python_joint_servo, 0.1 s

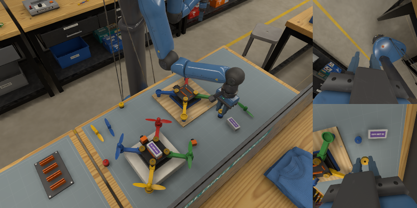R joints 14 13 96 0 -109 -72, 501 -318 913, 0 0 -100, 85 -52 1, 23. L joints 67 -9 121 0 -112 -57, 190 480 910, 0 0 -100, 18 -98 0, 33. Torso joints 748. Base. Camera 437 -993 1720, -23 58 -78, 93 38 0
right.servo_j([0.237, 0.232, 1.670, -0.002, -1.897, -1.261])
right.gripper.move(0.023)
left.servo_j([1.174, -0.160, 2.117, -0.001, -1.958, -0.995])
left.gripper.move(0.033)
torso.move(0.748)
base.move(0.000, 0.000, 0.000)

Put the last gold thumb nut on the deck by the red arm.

right.servo_j([0.200, 0.131, 1.820, 0.001, -1.951, -1.528])
right.gripper.move(0.000)
